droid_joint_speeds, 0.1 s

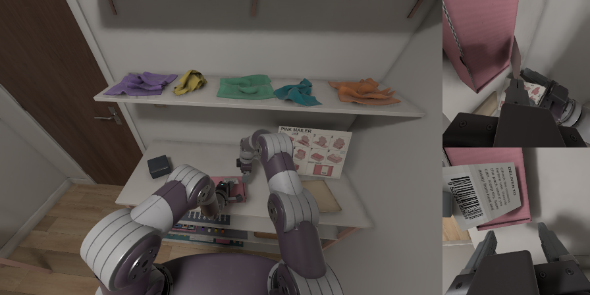R joints -6 59 1 78 0 43 -84, 558 -134 134, 0 0 -100, 100 1 0, 76. L joints -33 20 70 82 6 -55 102, 481 -56 154, 79 -41 -45, 50 0 87, 0. Torso joints 779. Base. Camera 25 -2 859, 72 -1 -70, -1 -100 0

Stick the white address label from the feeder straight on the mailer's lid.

[0.00, 0.00, 0.00, 0.00, 0.00, 0.00, 0.00, 0.19, 0.13, 0.13, -0.04, -0.13, -0.14, 0.03, 0.02, 1.00, 0.000, 0.000, 0.000, 0.00]
